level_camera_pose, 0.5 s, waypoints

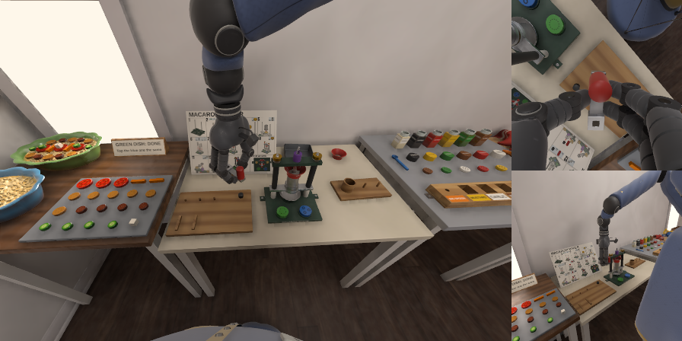R -62 345 376, 0 100 1, -70 1 -71, 12, tips 0 -18 176, 15 17 178, -15 17 177. Head 8 42. Camera 587, 0 67 74, 100 0 0
R484586344500600501430501429012t500500500i500500500m500500500 E500500

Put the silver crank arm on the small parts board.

R446617332500600500483500401000t500516492i500485495m500487496
